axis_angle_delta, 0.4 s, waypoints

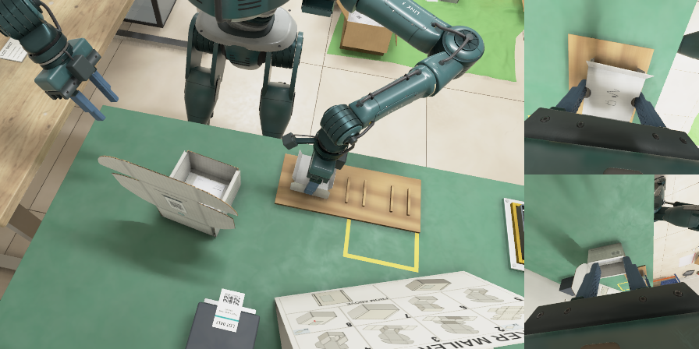R 443 -156 213, 5 42 -90, -99 12 0, 40. L 394 287 40, -1 -10 -99, -100 4 1, 79. Base. Camera 849 246 829, -47 -9 -88, -23 97 3

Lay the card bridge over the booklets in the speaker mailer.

right position: 0.0 0.0 0.0
left position: 0.8 -0.5 5.8; rotation: 0.01 -0.01 1.00 21.2; gripper: 7.5
